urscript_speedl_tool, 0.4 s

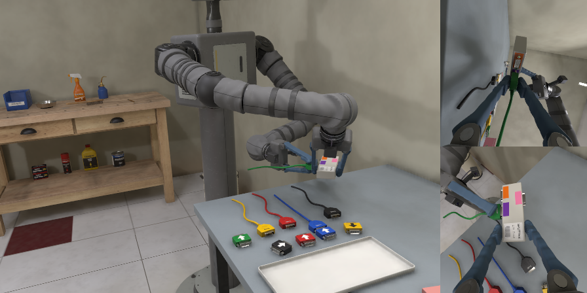R 291 392 1012, 9 81 57, 96 8 -27, 52. L 259 406 1088, 57 1 -82, 0 -100 -1, 14. Camera 492, -2 29 96, 100 6 0

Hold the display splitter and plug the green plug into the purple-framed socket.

speedl(in_tool([-0.001, 0.013, 0.000, -0.05, 0.00, 0.03]), a=5) # right
rq_move(170) # right
speedl(in_tool([-0.002, 0.000, -0.008, 0.00, 0.00, 0.00]), a=5) # left
rq_move(255) # left
